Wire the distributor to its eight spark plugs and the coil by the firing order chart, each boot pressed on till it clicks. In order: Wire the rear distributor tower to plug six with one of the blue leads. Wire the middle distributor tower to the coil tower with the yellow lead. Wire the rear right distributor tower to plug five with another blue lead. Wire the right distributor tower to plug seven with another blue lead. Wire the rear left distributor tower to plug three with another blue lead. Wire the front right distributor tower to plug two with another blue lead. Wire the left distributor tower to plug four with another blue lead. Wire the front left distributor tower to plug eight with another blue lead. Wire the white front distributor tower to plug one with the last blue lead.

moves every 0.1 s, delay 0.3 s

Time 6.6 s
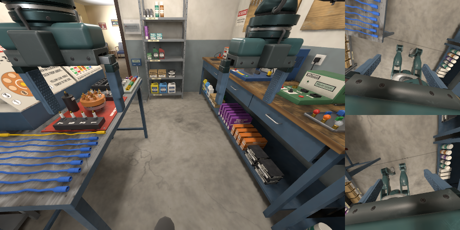C534 R541536319501600500600499506110e603494277 L460531300500600500600500505110e396489262

B517490512
B527485518
B535480523
B542476528
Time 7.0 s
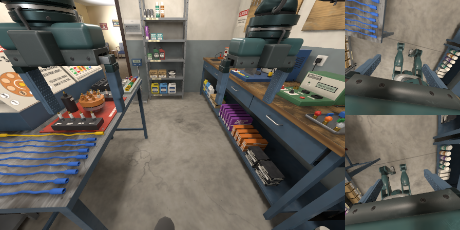C534 R541535319501600501600499506110e603494277 L460531300500600500600500505110e396489262

B548473532
B552471535
B556469538
B557468539
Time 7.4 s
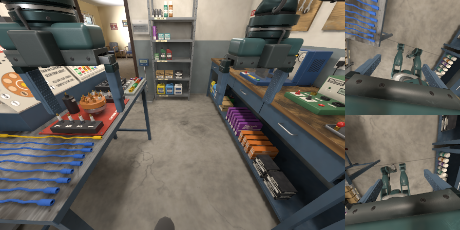C534 R541536319501600500600499506110e603494281 L460531300500600500600500505110e397489263

B556469538
B555470537
B553471535
B548473533
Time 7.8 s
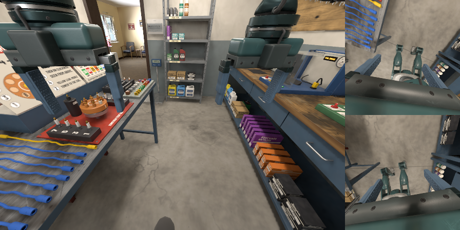C534 R541536319501600500600499506110e603494281 L460531300500600500600500505110e397489263

B542476529
B535480524
B527485518
B518490513
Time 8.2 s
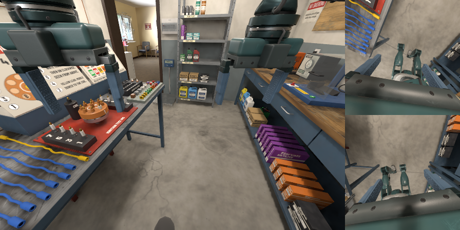C534 R541536319501600500600499506110e602494276 L460531300500600500600500505110e396489261

B509494507
B504498504
B504501510
B509502522
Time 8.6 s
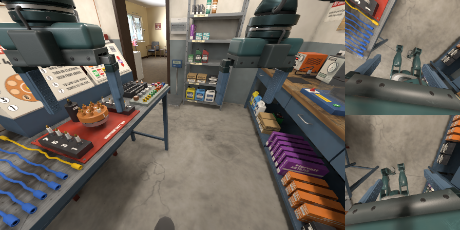C534 R541536319501600500600499506110e603494277 L460531300500600500600500505110e396489261

B515503534
B521503543
B524504552
B527505560
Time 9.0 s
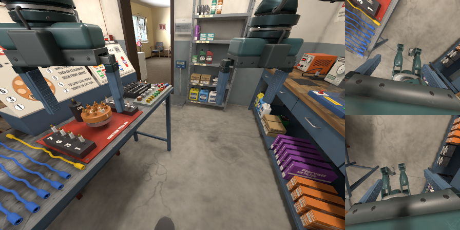C534 R541536319501600501600499506110e601494280 L460531300500600500600500505110e395489261

B530506566
B533507572
B534508576
B534508576
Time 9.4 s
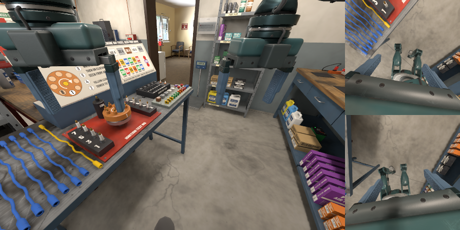C534 R541536319501600500600499506110e602494277 L460531300500600500600500505110e396489262

B533508576
B532507574
B531507570
B529506563
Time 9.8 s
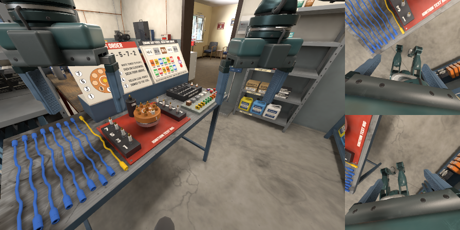C534 R541536319501600500600499506110e600494282 L460531300500600500600500505110e394489260

B526505557
B521504549
B517503539
B512502528
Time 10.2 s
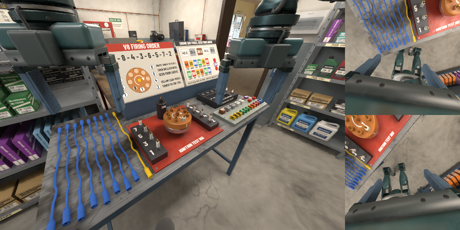C534 R541536319501600500600499506110e601494280 L460531300500600500600500505110e395489261

B508501517
hold
hold
hold
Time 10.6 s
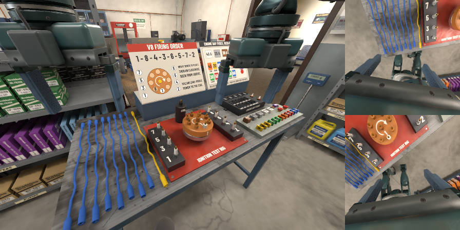C534 R541536319501600500600499506110e602494277 L460531300500600500600500505110e396489261

hold
hold
R500499500 L500499500
R500494500e500494500 L500494500e500494500
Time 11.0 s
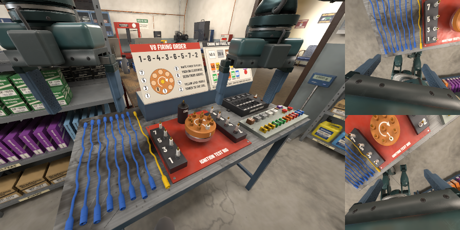C534 R541536319501600500600499506110e602494277 L460531300500600500600500505110e396489262

R500486500e500485500 L500486500e500486500
R500480500e500480500 L500480500e500480500
R500478500e500479500 L500478500e500479500
R500480500e500480500 L500480500e500480500
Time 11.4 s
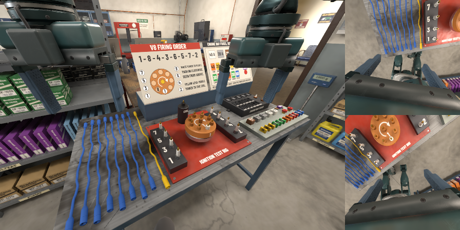C534 R541535319501600500600499506110e602493277 L460530300500600500600500505110e396487261

R500486500e501484500 L500486500e499484500
hold
hold
hold
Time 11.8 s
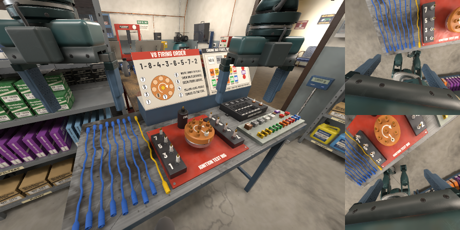C534 R541535319501600500600499506110e602493277 L460530300500600500600500505110e396488262

hold
hold
hold
L502500499500499499500
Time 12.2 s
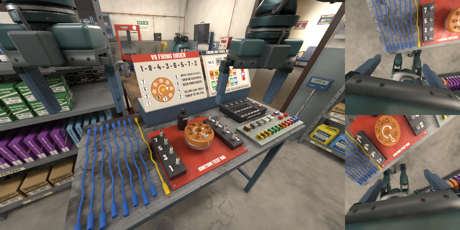C534 R541536319501600500600499506110e603494277 L460531300500600500600500505110e396489262

L505501498499498497500
L510503497497496494500
L515504496496494491500
L520504495495491488500e496503501
L524502494493488485500e496503500
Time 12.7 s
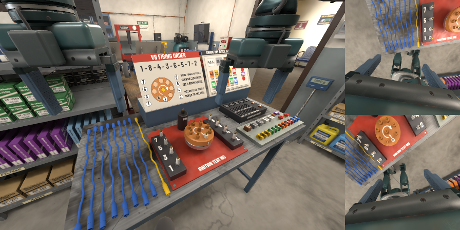C534 R541536319501600500600499506110e602494277 L461531300503600499600497508110e396489262

L529500492490485482500e495505501
R500500500 L532498492487483480500e494508502
L535494493484480478500e493509503
L537488495480476477500e492509503
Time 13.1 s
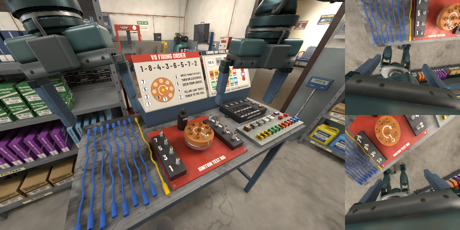C534 R541536319501600500600499506110e603494277 L469533298520598493596481521110e395490262

L536482498477474476500e491510502
L535477502473472475500e491511502
L531473509468470475500e490512502
L526470517464468475500e490513502
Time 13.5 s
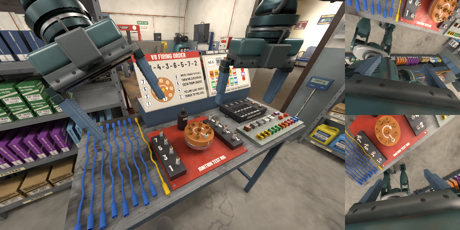C534 R541536319501600500600499506110e602494277 L487529295559579482569462561110e391495264

L520468526460466475500e490513502
L512470534456466475500e490514501
L502475543452466475500e490514501
L492484551449466475500e490515501
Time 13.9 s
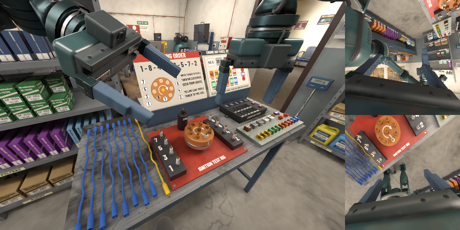C534 R541536319501600500600499506110e602494277 L500516300590542488519486597110e387500265

L483495555448466475500
L475508555448467476500
L467521554446467476500
L462535548447467477500
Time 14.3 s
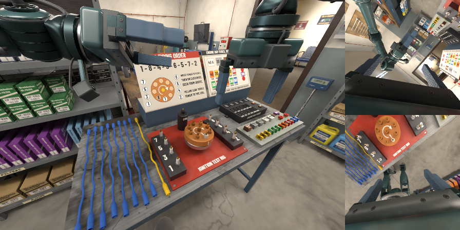C534 R541536319501600500600499506110e603494277 L499507320597507522478558578110e383506265

L459547539448467479500
L456557529449467480500
L457563516452468482500
L458566504454468484500
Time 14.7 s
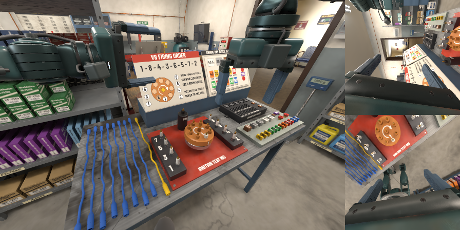C534 R541536319501600500600499506110e603494277 L484519343577510563489599497110e379511264

L460565493457468487500
L464562482460470490500
L468557474463472492500
L472551469467474495500
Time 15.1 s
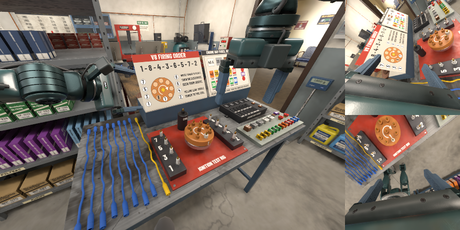C534 R541536319501600500600499506110e603494277 L467543348552541575527576440110e377516263

L476543467470477497500
L479536466473480498500e496509498
L482530467477482500500
L486523470481485501500
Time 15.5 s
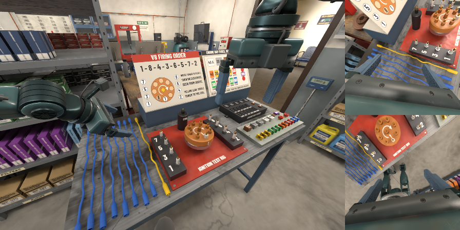C534 R541536319501600500600499506110e603494277 L451572335527578556568526432110e374520261

L490516475485489501500
L492511481488492501500
L494507486492494501500
L497504493496497501500
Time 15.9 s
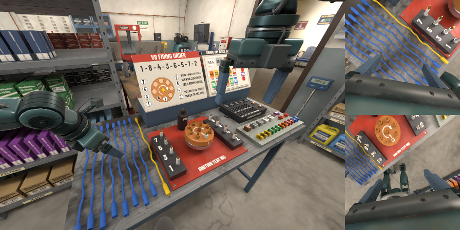C534 R541536319501600500600499506110e603494277 L443584321516593533585504447110e373523260

hold
hold
hold
R499500500
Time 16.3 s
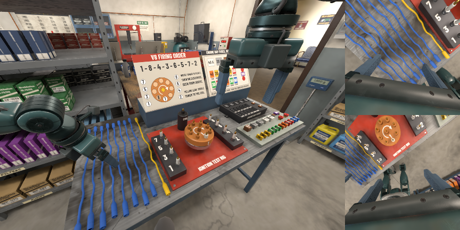C534 R541536319501600500600499506110e603494277 L441587316513596525588500453110e373523260

R497501499500501502500
R492502498499503504500
R488503498498505506500
R483504497498507509500
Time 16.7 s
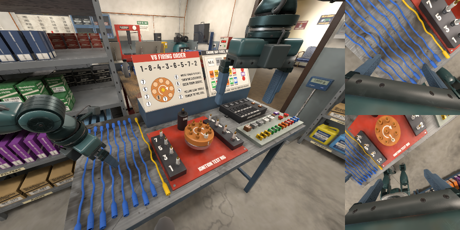C534 R540536319500600500600500505110e603494277 L441587316513596524588500453110e373523260

R478505495497508512500
R473504493495510514500
R470503492493513516500
R466501491491516518500 L500500500
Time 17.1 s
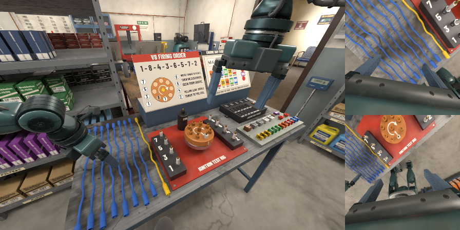C534 R533538317486599497599514495110e603496278 L441586316513596525588500453110e373523260

R464497490488518519500e504506502
R462493489485520521500e504506502
R461489489481522522500
R461485489477523523500
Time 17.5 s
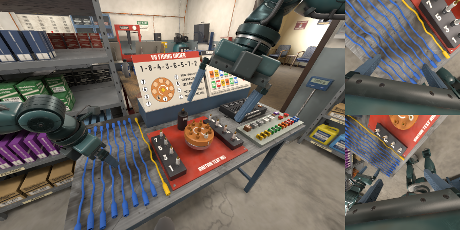C534 R518538313459591490588536468110e605499280 L441586316513596525588500453110e373523260

R462480492473525523500
R466475495469527523500
R469471499464528523500
R475469505460527523500
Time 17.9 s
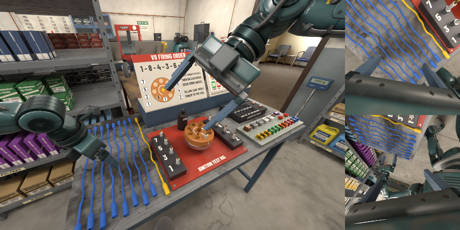C534 R501532308428567484555542428110e607503281 L441587316513596525588500453110e373523260

R481469512456527523500e508517504
R487470518453527523500e508518504
R494472524451526523500e507515502
R499473530447526524500e506513502
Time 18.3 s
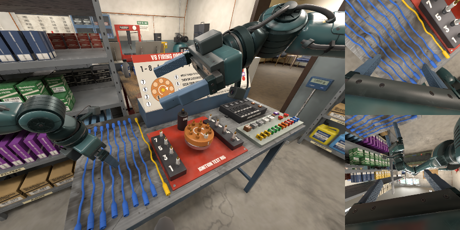C534 R489519310405529491508497400110e610508282 L442587316513596525588500453110e373523260

R505477535446525524500
R511484537446523525500
R516494537446522525500
R520504537446523525500
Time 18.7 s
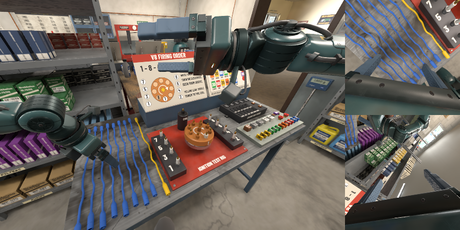C534 R487508320401501517487433427110e612513283 L441586316513596525588500453110e373523260

R523515534447523524500e502506502
R526525529448523523500
R528533522450524522500
R529540514453525520500
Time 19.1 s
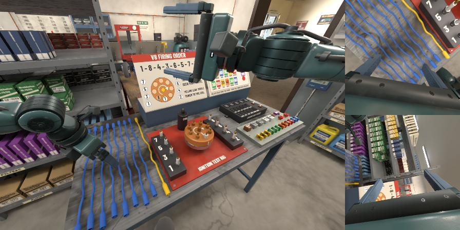C534 R496509339418498557512402515110e613517284 L441587316513596525588500453110e373523260

R529544506457525517500
R530546499459526515500
R530545492462526512500
R528543486466525509500e500505502
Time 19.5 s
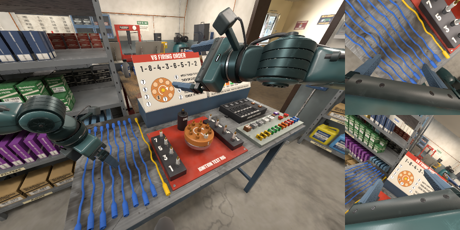C534 R507523345438523575549436559110e614520284 L441587316513596525588500453110e373523260

R527540481469525507500e500506503
R526536477472524505500e500503501
R525530476476522503500e499503501
R523525476479520501500e500503501
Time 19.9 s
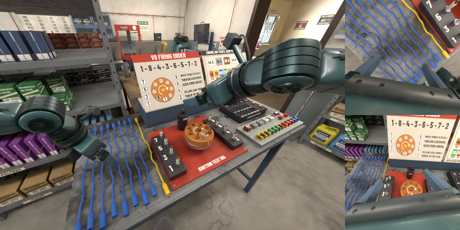C534 R522545339465561571584486553110e615522285 L441587316513596525588500453110e373523260

R521521477482517499500e500502501
R519518478485515498500e500502501
R517513481488514498500e500502501
R514510484490511498500
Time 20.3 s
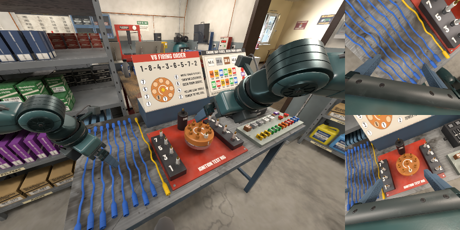C534 R532555330482579558596501529110e615523284 L441586316513596525588500453110e373523260

R510508487492508498500
R507505491495506498500
R504502495497503499500
hold
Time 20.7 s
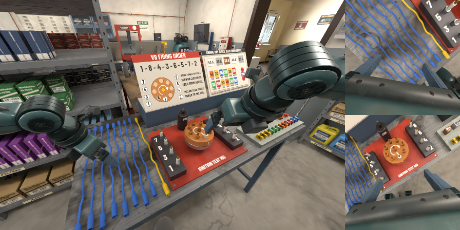C534 R539561321495589544600501508110e616524284 L441587316513596525588500453110e373523260

R501500500
hold
hold
R497502499499500499460 L499501503499502501460
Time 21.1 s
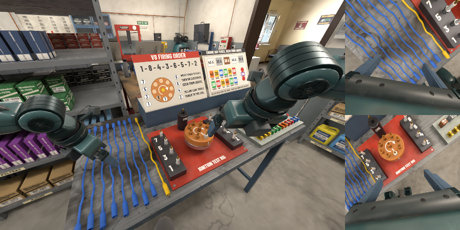C534 R541562319497591542600500506110e616524284 L441587316513596525588500453110e373523260

R494503498498499499460 L499501507497506501460
R490504498496498500460 L497501512496510502460
R487505497494497500460 L495502515495513504460
R485507496492496499460 L494504514494515505460
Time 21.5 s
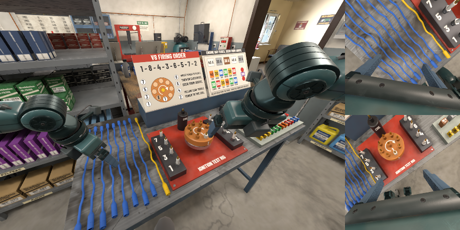C534 R539563319498591541600499506097e615524286 L441587318513597522586500449100e374523262

R484508496491496499460 L493507512494516505460
R483509496491496500460 L492509511495516505460
R483510496491496499462 L492510510495516506460
R483510497492496499500 L492510511496516506500
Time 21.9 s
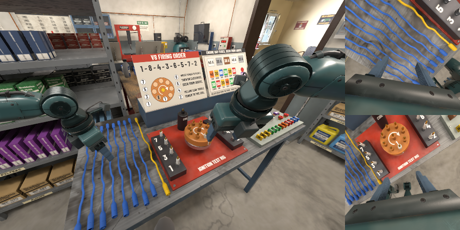C534 R533566317497595530599499512061e609523292 L439589324510599510573500431064e377522268

R484510497492496499500 L492509512496516506500
R484509496492496499500 L493507514496516506500
R484508496492496499500 L494506516497517507500
R484508496491496498500 L493506517498517507500
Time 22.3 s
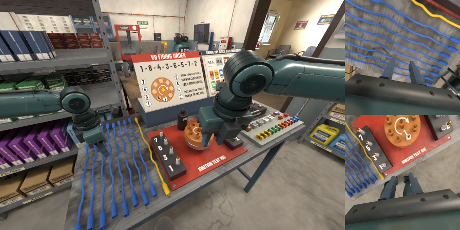C534 R526570316497598519599499517029e604523297 L435592328504600502556500417032e380523273

R484508495491496498500 L493505519498517507500e516497516
R485507495492496498500 L493504519498516507500
R485506496493496498500 L493502520499516508500
R485506496493496499500 L492503521499516508500
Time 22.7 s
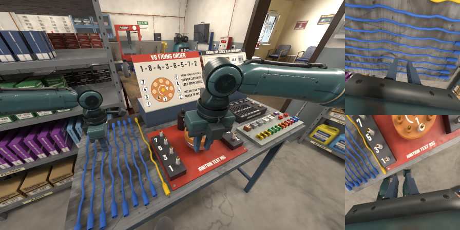C534 R518574313500600503597499524023e594525304 L432595336493600497529499404024e388522283

R485507495492497499500 L490504522500516507500
R486508495492497498500 L489504523500517507500
R486508496492496497500 L488503523501517508500
R486508496492496497500 L487504523501516508500e511500508
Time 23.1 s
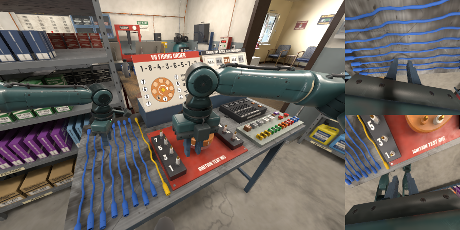C534 R512577311503600492596500529023e586527308 L428597346481598498505499400024e394523289

R486509496493497498500 L486505523502516508500e510499507
R486510496493497498500 L485505524503516508500
R486510496493496498500 L485504525503516508500
R486509496493497497500 L487504525503516508500
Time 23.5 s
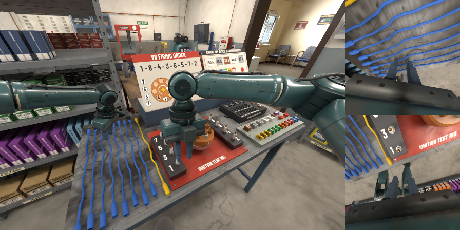C534 R505580309508598480594499535023e577530312 L423599356470595506479499402024e399524293

R486510495493497497500 L489503526504516508500
R486510495494497498500 L492501527504516507500e502511504
R486509495494497498500 L495500529505516507500
R486509495495498498500 L498499530505516507500
